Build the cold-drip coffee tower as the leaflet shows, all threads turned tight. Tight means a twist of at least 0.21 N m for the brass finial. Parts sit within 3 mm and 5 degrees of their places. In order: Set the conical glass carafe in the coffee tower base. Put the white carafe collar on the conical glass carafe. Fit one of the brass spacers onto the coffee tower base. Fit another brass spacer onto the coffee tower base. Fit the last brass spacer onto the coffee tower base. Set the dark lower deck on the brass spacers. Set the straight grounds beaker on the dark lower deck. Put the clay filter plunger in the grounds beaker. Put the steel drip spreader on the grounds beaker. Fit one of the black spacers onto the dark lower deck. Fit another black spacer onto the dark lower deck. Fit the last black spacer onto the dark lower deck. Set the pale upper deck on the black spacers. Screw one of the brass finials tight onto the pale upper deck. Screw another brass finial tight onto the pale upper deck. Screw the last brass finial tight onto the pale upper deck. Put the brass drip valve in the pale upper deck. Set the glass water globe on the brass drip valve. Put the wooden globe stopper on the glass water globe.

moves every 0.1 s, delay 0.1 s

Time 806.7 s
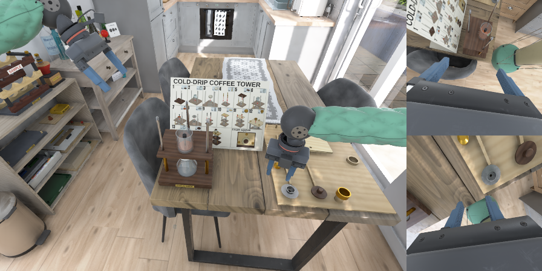C542 R564637352500600500592500461050e676558305 L435571391553585495491500400110e327553300

R540521501
R527520501
R512514501
R502507500500499500500
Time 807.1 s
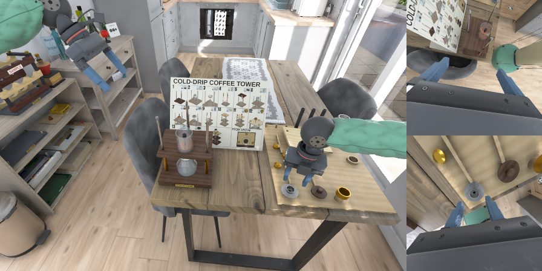C542 R578646353500600500592500461050e684561291 L435571392553585495491500400110e326553300

hold
hold
hold
hold
R500499499
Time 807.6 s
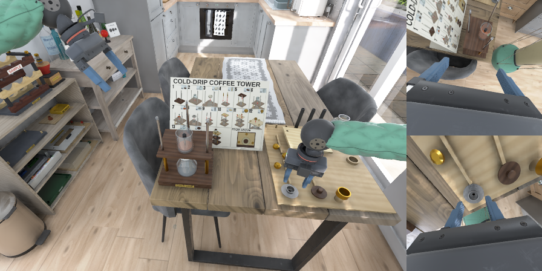C542 R578647353500600500592500461050e684561291 L435571391553585495491499400110e327553300

hold
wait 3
R498498499
hold
R498498499
